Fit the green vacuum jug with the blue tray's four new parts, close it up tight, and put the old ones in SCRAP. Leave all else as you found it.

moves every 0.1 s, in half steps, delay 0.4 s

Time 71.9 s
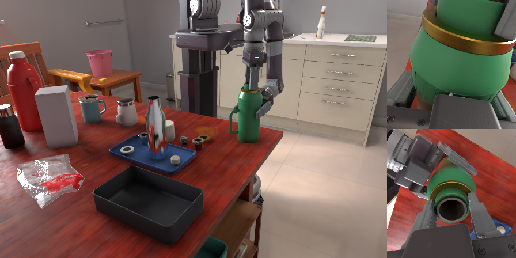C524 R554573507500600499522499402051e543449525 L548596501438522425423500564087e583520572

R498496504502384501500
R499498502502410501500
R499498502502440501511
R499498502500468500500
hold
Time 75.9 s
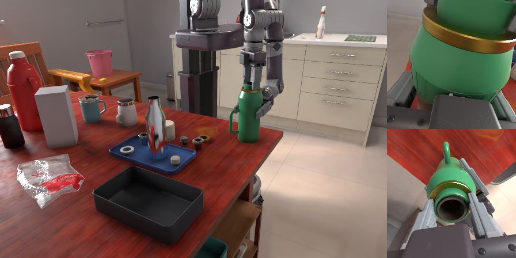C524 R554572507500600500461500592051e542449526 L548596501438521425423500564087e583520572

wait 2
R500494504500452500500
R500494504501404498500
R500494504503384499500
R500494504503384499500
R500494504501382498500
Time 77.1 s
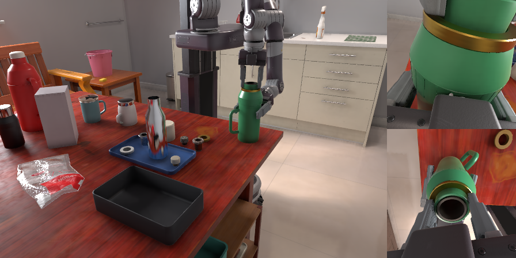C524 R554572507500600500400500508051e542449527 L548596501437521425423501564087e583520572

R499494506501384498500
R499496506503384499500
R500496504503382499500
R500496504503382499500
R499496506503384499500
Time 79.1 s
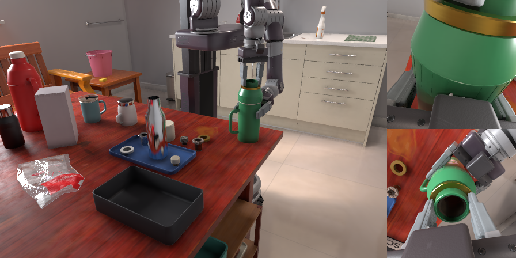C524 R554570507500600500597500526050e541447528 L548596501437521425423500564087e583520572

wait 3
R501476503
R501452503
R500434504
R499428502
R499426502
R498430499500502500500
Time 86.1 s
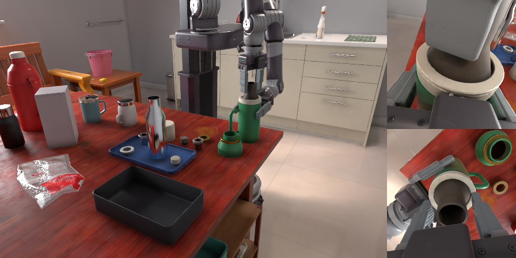C524 R554576507501600500415501447060e543452526 L548596501437521425423500564087e583520572

R499498502500500500493
R499498502500500500504
hold
hold
hold
hold
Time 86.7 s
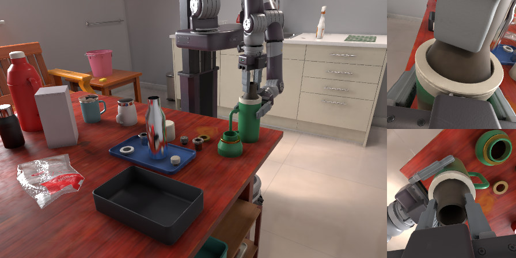C524 R554576507501600500415501447041e543452526 L548596501437521425423500564087e583520572

R501486503
R500474504
R498466504
R497464505
R498456504
R500446504
R501438503
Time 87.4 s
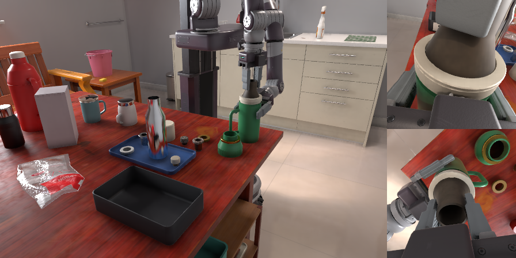C524 R554572507501600500415501447041e542450527 L548596501437521425423500564087e583520572

R500430500
R499428502
R499428502
R501428503
R499428502
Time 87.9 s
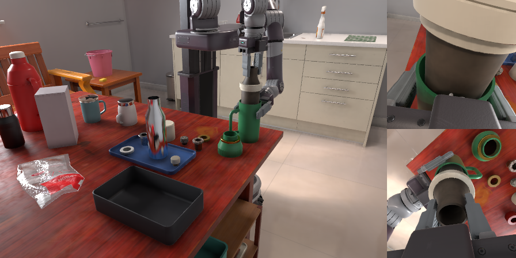C524 R554559507501600501415501447041e537441534 L548596501437521425423500564087e583520572

R500428500
R497432494500502500500
R482450470500510500500
R468474441498520499500
R452502417497528501500
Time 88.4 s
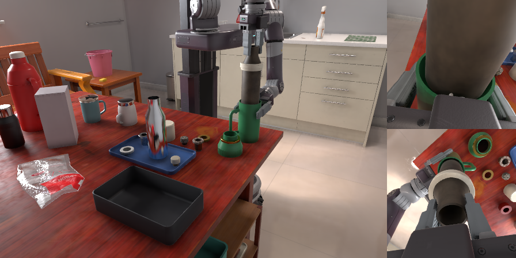C524 R553540507501600501415501447041e530432546 L548596501437521425423500564087e583520572

R445524401499532502500
R444542398499530502500
R444556403497524501500
R446564407497522501500
R447570409497522501500
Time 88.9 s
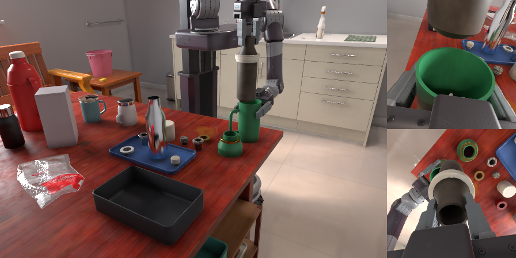C524 R546533493501600501408501461041e526430544 L548596501437521425423500564087e583520572

R451574411497520501500
R450578413497518501500
R452582417497516501500
R456584426497514501500
R470580447
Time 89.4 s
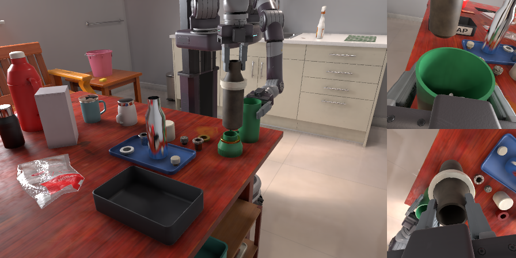C524 R531549467501600501402501482041e523445521 L548596501437521425423500564087e583520572

R484572471497504501500
R493554492
R499536502498502499500
R503518504
R501506503500500500520
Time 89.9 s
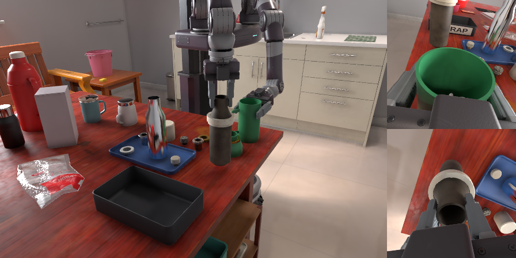C524 R520571448500600501400500493041e518468503 L548596501437521425423500564087e583520572

hold
hold
hold
hold
hold
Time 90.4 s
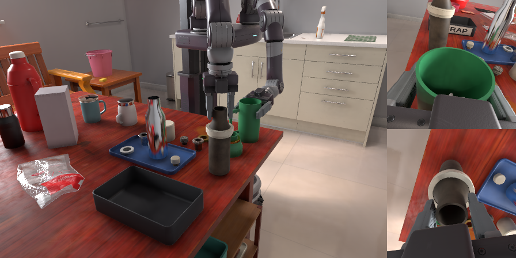C524 R520578447500600501400500495061e517476500 L548596501437521425423500564087e583520572

hold
R501474503
R500450504497500501500
R494434506
R483434511500502500500
R451452523500512500500
R419476535500522500500
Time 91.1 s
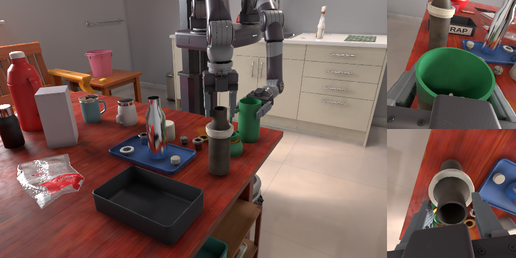C524 R520575447500600500400500495061e517474501 L548596501437521425423500564087e583520572

R394492547500528500500
R382498554500530500500
R378498556502532501500
R381498555502532501500
R388500550502528501500
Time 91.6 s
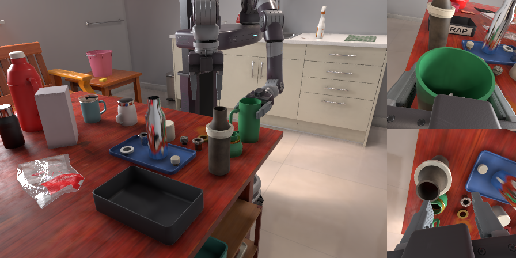C524 R508563452500600499400500505061e512463506 L548596501437521425423500564087e583520572

R400500545502524501500
R423500536499520502500
R449500527499514502500
R473498515
R490498506502502501500
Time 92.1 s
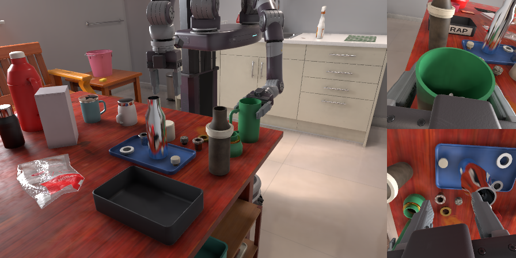C524 R477564466501600499405501532061e494458513 L548596501437521425423500564087e583520572

R499498502
hold
hold
hold
R499512506
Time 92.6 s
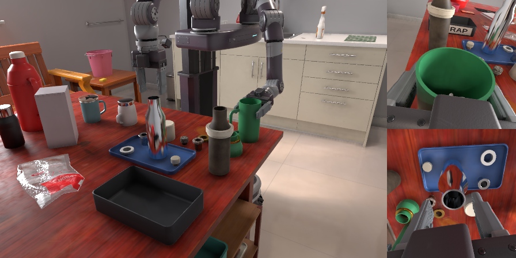C524 R467564470500600500408501540061e487457516 L548596501437521425423500564087e583520572

R499530511
R500542509
R499544506
R500536504
R501526503
R501512503
